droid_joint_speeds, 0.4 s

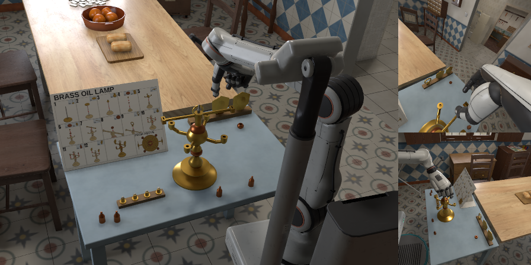R joints -23 -5 106 -61 79 77, 581 88 1121, 20 11 -97, 50 -86 0, 28, tips 21 33 176, 22 101 178, 9 63 101, -14 58 90, -31 57 81. Torso joints 462. Camera -686 578 1975, 75 -24 -62, -27 -96 5

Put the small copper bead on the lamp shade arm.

[0.31, 0.47, -0.25, 0.03, -0.13, 0.16, 0.80, 0.000, 0.000, 0.000, 0.000, 0.000, 0.000, 0.001, 0.000, 0.006, 0.000, -0.004, 0.007, -0.001, 0.000, 0.005, 0.000]
